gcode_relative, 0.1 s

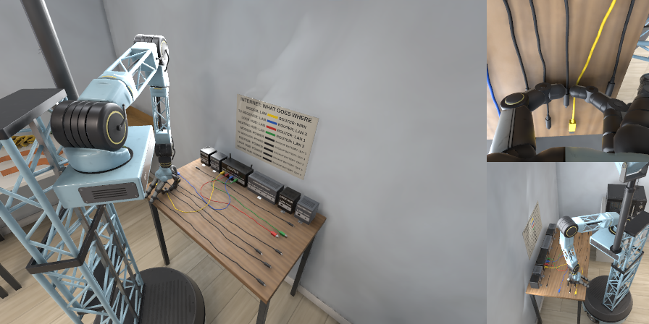R 164 408 6, -5 -5 -100, -81 -58 7, 6, tips 0 -16 158, 30 125 157, 0 13 160, -30 125 157. Base. Camera 323 -640 881, 22 81 -55, 97 -23 5

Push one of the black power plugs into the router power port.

G91 G1 X0.0 Y0.0 Z0.0 A0.0 B0.0 C0.0 S0.3
M100 (thumb) 0.0 1.0 0.1
M100 (middle) 0.0 -1.4 0.1
